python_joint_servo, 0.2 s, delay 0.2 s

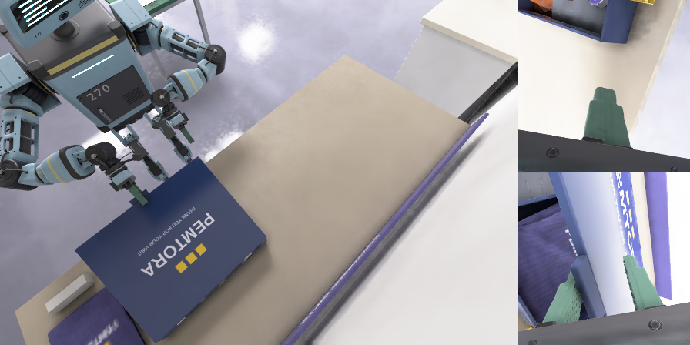R joints 86 37 -75 104 31 -76 -22, 613 -164 1063, 77 0 -63, 63 0 77, 42. L joints 79 37 -84 127 29 -92 -4, 458 121 985, 66 0 -75, -75 0 -66, 0. Torso joints 496. Base. Camera 1147 -13 1850, -37 25 -89, 66 75 -6
right.servo_j([1.494, 0.641, -1.315, 1.817, 0.548, -1.327, -0.388])
right.gripper.move(0.042)
left.servo_j([1.387, 0.645, -1.470, 2.219, 0.507, -1.607, -0.065])
left.gripper.move(0.000)
torso.move(0.496)
base.move(0.000, 0.000, 0.000)

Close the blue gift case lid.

right.servo_j([1.400, 0.664, -1.348, 1.870, 0.449, -1.308, -0.322])
left.servo_j([1.324, 0.559, -1.536, 2.168, 0.353, -1.610, -0.007])
left.gripper.move(0.003)
